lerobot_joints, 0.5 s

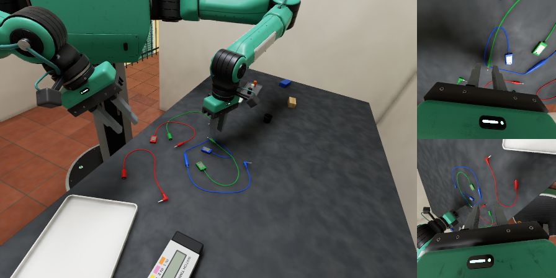R joints 89 35 -87 111 91 -59 89, 546 0 165, 12 53 -84, -19 -82 -55, 32. L joints 100 57 -113 119 -93 75 -99, 495 277 52, 0 1 -100, 34 -94 -1, 26. Torso joints 589. Camera 972 -39 468, -67 41 -63, 43 90 13
{"right_j1.pos": 89.4, "right_j2.pos": 35.3, "right_j3.pos": -87.4, "right_j4.pos": 111.4, "right_j5.pos": 90.8, "right_j6.pos": -59.1, "right_j7.pos": 88.8, "right_grip.pos": 29, "left_j1.pos": 99.6, "left_j2.pos": 57.1, "left_j3.pos": -112.7, "left_j4.pos": 118.7, "left_j5.pos": -92.7, "left_j6.pos": 75.3, "left_j7.pos": -99.0, "left_grip.pos": 23, "t1.pos": 589.1}

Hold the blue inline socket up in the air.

{"right_j1.pos": 89.4, "right_j2.pos": 35.3, "right_j3.pos": -87.4, "right_j4.pos": 111.4, "right_j5.pos": 90.8, "right_j6.pos": -59.1, "right_j7.pos": 88.8, "right_grip.pos": 29, "left_j1.pos": 97.0, "left_j2.pos": 55.9, "left_j3.pos": -113.2, "left_j4.pos": 118.1, "left_j5.pos": -95.4, "left_j6.pos": 73.1, "left_j7.pos": -96.8, "left_grip.pos": 13, "t1.pos": 589.1}
